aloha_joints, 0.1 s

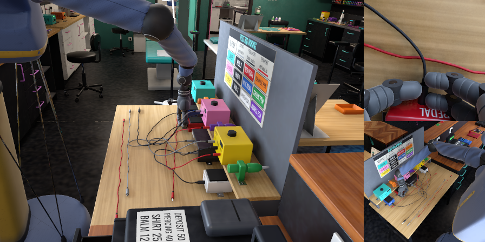R joints 76 29 -110 81 -61 -10 63, 797 -178 818, 3 0 -100, 18 98 0, 3, tips 0 -15 159, 15 10 160, -15 12 161. Torso joints 919. Base. Camera 303 -1469 1501, 32 85 -43, 94 -33 5
[1.320, 0.503, -1.920, 1.415, -1.057, -0.180, 1.094, 0.02, 0.000, -0.015, 0.159, 0.015, 0.010, 0.160, -0.015, 0.012, 0.161, 0.919, 0.000, 0.000, 0.000]

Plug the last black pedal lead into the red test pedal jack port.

[1.320, 0.502, -1.919, 1.414, -1.059, -0.178, 1.096, 0.00, 0.000, -0.015, 0.159, 0.015, 0.010, 0.159, -0.015, 0.012, 0.160, 0.919, 0.000, 0.000, 0.000]
